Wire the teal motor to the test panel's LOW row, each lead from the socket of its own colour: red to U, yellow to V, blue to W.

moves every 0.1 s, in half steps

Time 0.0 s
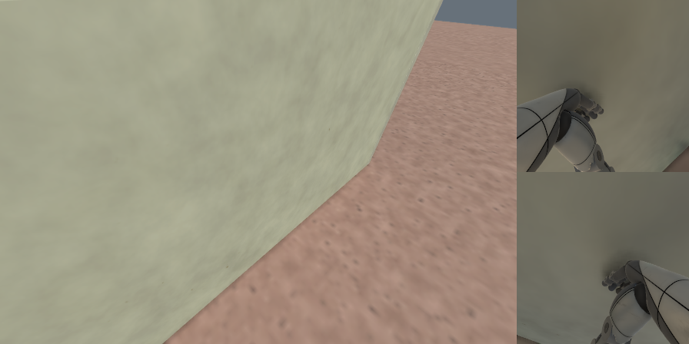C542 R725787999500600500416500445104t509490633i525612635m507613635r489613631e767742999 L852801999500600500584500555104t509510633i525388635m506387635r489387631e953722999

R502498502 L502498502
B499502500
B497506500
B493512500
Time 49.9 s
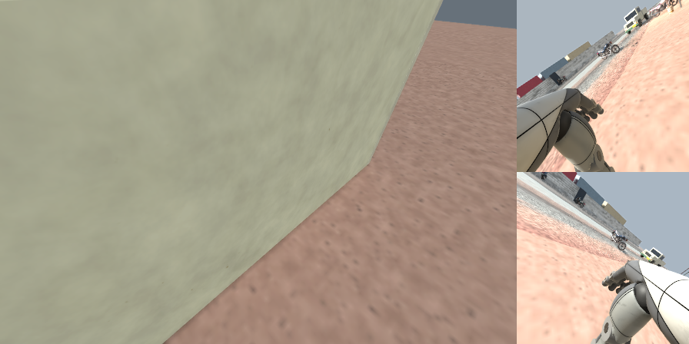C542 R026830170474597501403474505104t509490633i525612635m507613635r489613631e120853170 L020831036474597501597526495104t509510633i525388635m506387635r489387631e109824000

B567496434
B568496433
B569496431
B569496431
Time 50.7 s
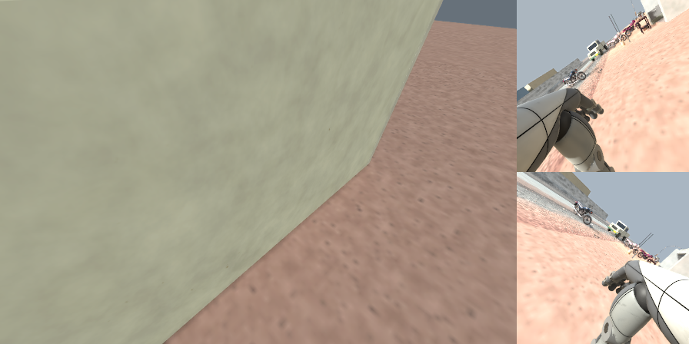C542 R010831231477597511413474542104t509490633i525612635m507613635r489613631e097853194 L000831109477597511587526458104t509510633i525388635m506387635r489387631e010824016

B571495428
B571495429
B572495429
B572496429
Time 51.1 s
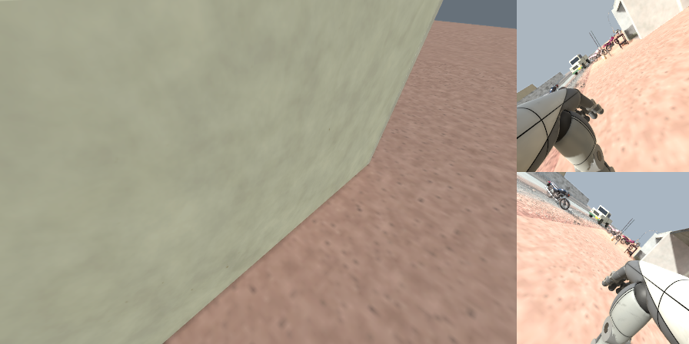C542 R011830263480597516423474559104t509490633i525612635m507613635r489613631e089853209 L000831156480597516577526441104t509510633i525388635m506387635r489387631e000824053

B572496428
B571495429
B570495430
B570495430
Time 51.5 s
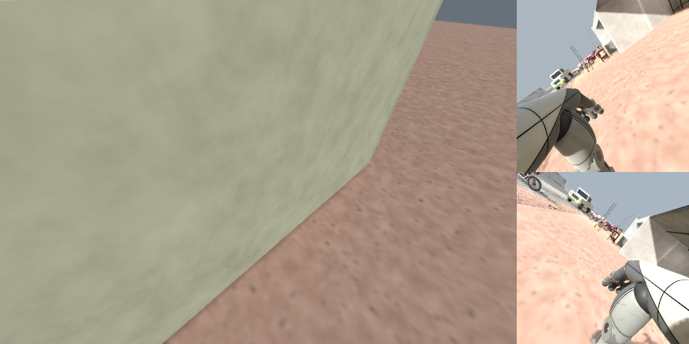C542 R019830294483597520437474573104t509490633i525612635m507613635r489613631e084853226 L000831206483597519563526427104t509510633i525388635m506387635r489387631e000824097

B569496431
B568496432
B567496433
B566496435
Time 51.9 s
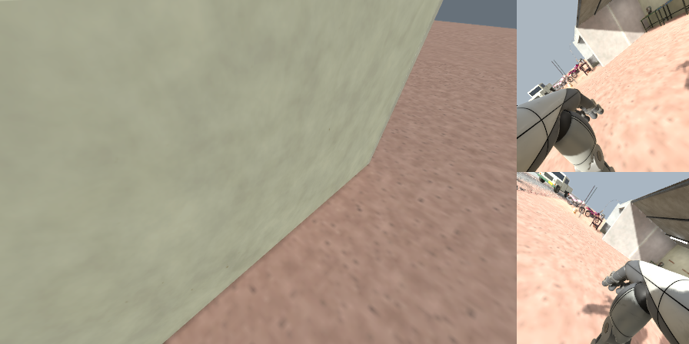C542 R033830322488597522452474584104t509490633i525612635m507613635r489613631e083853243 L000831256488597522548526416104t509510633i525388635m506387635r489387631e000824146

B565496436
B564496436
B562497438
B561497440
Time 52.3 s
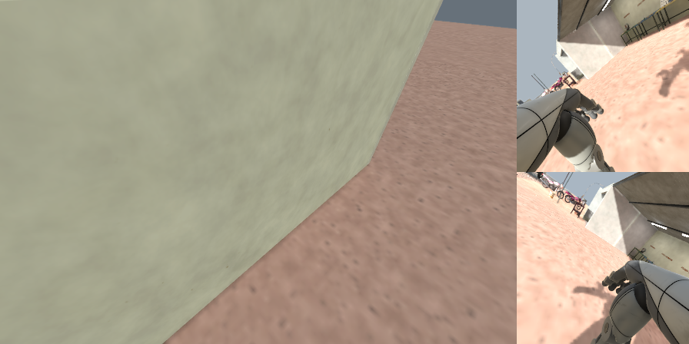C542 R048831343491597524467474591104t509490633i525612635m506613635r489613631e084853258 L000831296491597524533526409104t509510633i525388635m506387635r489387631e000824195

B559497441
B557497443
B555497445
B554497447
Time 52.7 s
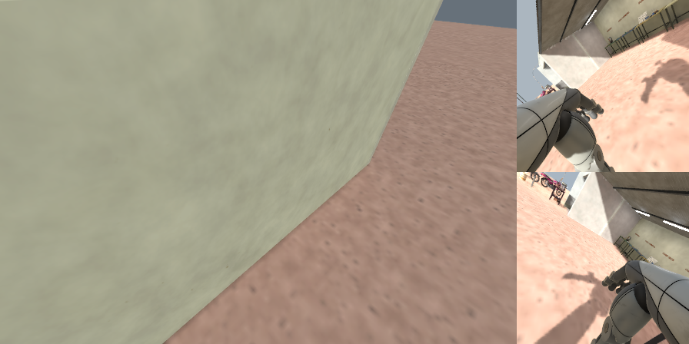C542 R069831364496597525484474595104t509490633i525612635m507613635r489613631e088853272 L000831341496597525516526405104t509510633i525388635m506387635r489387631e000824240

B552497449
B550498451
B547498453
B545498455
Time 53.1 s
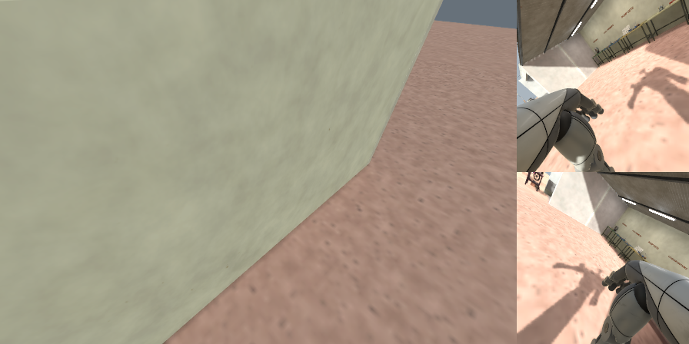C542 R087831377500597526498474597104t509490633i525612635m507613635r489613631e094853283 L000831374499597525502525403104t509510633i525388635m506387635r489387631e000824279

B542498457
B540499460
B538499462
B536499465
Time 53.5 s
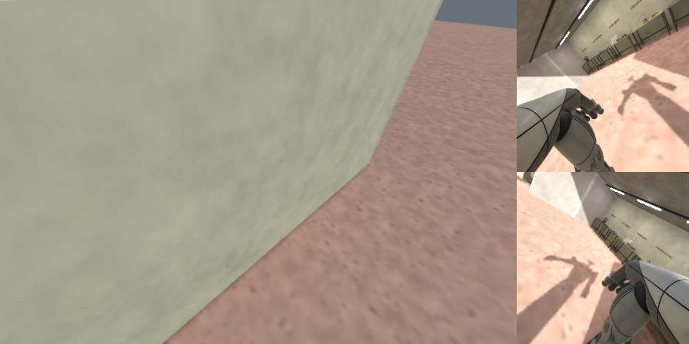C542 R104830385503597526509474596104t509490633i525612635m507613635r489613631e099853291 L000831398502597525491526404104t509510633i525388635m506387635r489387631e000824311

B532499468
B530499470
B527499473
B525500476
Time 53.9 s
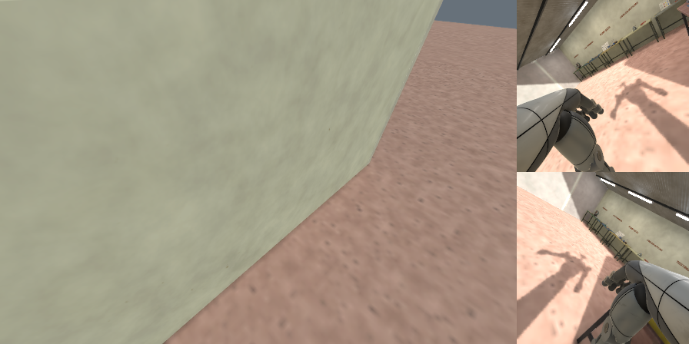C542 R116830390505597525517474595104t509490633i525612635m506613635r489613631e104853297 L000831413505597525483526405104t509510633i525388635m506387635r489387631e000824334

B522500479
B519500481
B516499484
B513500487
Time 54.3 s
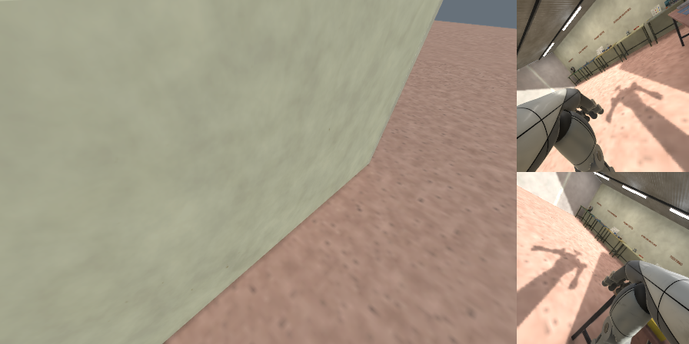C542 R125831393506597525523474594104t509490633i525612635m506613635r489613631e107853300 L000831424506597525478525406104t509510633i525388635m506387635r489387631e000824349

B510500490
B507500492
B504500495
hold
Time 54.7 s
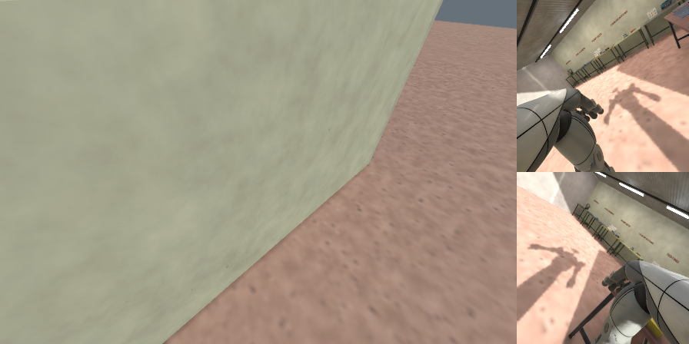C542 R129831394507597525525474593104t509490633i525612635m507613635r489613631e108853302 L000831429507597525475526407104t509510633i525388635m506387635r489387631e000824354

hold
hold
B501500500
B504501499
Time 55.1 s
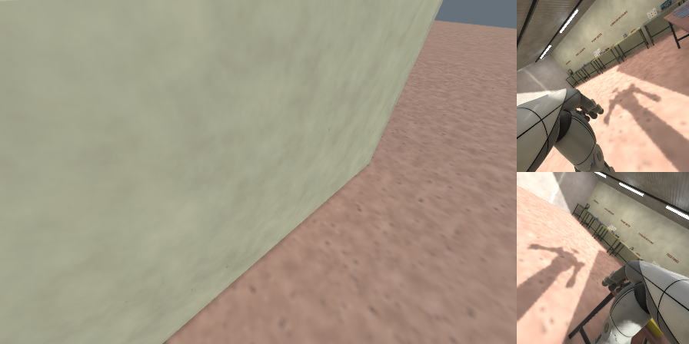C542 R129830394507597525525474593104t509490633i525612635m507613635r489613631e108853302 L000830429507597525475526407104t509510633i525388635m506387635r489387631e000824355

B508503498
B512505497
B516506497
B520507496
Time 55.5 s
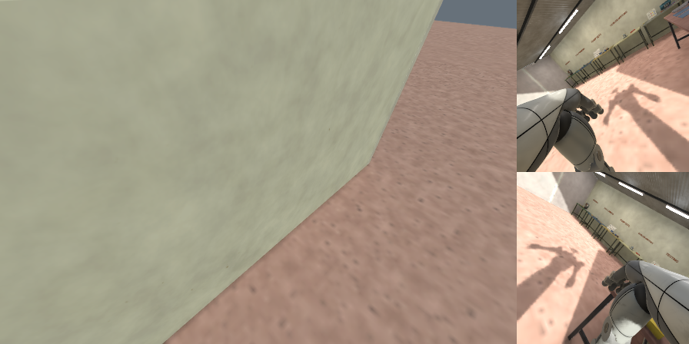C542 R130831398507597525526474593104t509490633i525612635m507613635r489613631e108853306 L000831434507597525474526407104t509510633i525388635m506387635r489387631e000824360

B524509495
B528510494
B531511493
B534512493
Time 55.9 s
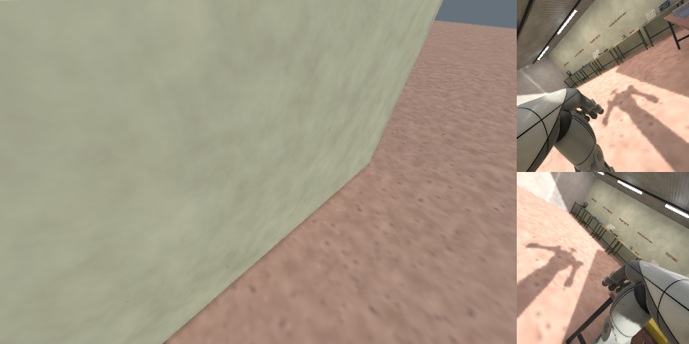C542 R130830406507597525527474593104t509490633i525612635m507613635r489613631e108853316 L001830444507597525473526407104t509510633i525388635m506387635r489387631e000824374

B538514492
B542515491
B544516491
B547517490
